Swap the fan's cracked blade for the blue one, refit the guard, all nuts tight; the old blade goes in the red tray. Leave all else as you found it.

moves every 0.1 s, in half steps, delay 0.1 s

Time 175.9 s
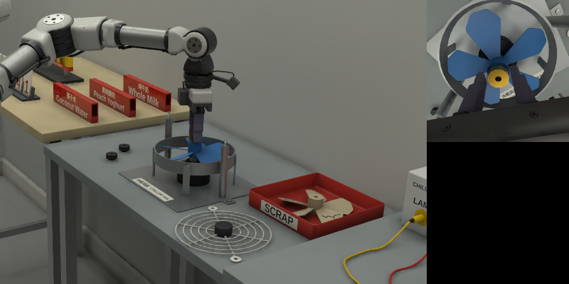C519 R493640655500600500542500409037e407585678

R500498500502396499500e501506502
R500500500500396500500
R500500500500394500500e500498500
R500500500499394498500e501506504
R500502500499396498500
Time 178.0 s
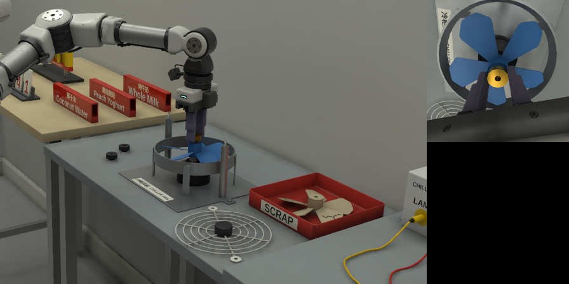C519 R493640655500600500565500576029e407584678

R501500502500600500500
R501500502500604500500
R501500502500606500500
R501500502500606500500
R501500502500604500500
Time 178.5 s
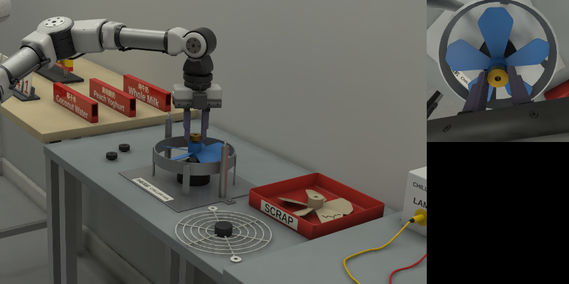C519 R493640655500600500600500500029e407590680

R501500502500604500500
R501500502500606500500e509524504
R501500502500606500500
R501500502500604500500
R501500502500604500500
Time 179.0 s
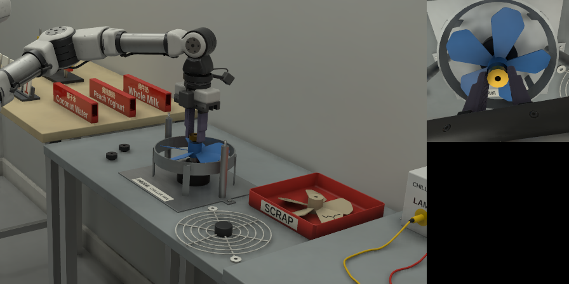C519 R493640655500600500555500417029e408595681

R501500502500604500500
R501500502500604500500
R501500502500604500500
R501500502500606500500
R501500502500606500500e499492498
